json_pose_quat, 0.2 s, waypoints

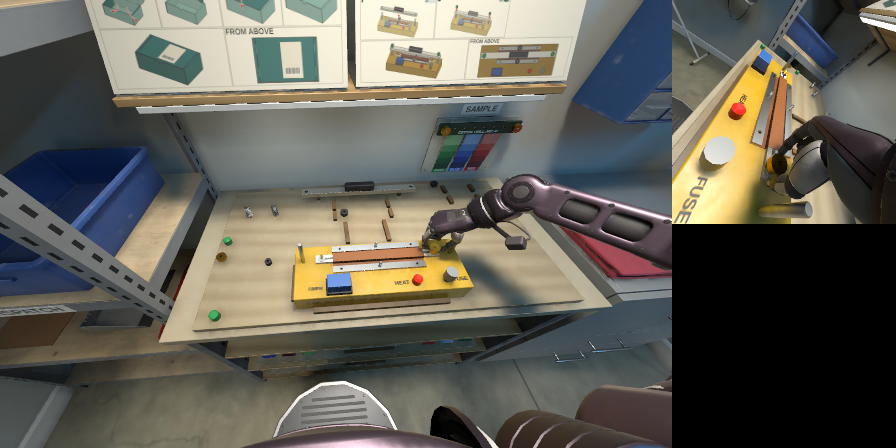R 422 -264 106, 0 0 -100, 34 94 0, 17, tips 12 19 104, 15 59 106, 6 38 58, -9 35 52, -18 34 47. Base. Camera 129 -9 542, 66 -4 -75, -7 -100 0
{"arm": {"position": [0.422, -0.264, 0.106], "rotation": [0.000, -0.170, -0.985, 0.000], "gripper": 0.017, "thumb": [0.012, 0.019, 0.104], "index": [0.015, 0.059, 0.106], "middle": [0.006, 0.038, 0.058], "ring": [-0.009, 0.035, 0.052], "little": [-0.018, 0.034, 0.047]}, "base": [0.000, 0.000, 0.000]}

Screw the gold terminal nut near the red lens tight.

{"arm": {"gripper": 0.010, "thumb": [-0.003, 0.025, 0.104], "index": [0.028, 0.053, 0.106], "middle": [0.006, 0.038, 0.057], "little": [-0.017, 0.034, 0.048]}}
